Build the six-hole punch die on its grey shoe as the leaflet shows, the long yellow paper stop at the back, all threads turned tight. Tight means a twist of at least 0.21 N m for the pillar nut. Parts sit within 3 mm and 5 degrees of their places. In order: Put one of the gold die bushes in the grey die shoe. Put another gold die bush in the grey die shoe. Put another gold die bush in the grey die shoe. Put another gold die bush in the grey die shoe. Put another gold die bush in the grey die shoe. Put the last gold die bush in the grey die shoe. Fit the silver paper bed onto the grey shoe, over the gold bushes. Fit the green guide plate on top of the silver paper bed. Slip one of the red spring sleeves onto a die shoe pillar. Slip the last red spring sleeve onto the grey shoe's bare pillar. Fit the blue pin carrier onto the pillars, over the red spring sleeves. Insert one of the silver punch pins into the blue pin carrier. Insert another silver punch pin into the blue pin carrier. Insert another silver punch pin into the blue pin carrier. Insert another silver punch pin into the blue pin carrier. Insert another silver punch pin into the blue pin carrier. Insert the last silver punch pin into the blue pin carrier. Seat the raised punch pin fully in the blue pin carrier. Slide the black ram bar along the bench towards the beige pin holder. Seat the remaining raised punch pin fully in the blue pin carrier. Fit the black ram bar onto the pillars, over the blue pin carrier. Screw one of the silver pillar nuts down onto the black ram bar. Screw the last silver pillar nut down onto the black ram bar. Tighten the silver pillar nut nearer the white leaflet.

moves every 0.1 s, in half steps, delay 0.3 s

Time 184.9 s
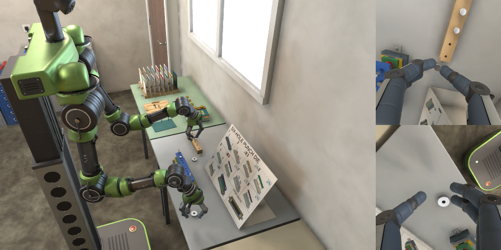C536 R502766453500600500403500522038t500472645i512527646m488527646e399725458 L505751575501600500587499549016t500511645i512488645m488468646e407719564

L440490373499474503500
L446504390498478501500
L455516413498482501500
L469526442500486500500
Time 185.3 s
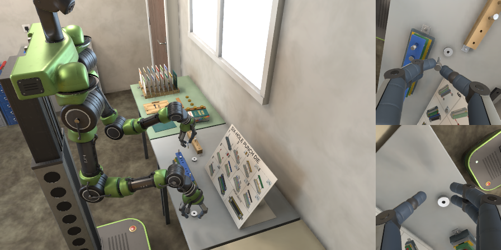C536 R502766453500600500403500522038t500472645i512527646m488527646e399725458 L495745554501600501579499562016t500511645i512488645m488468646e402721558

L483532468
L492526486
hold
L497504499498500501500
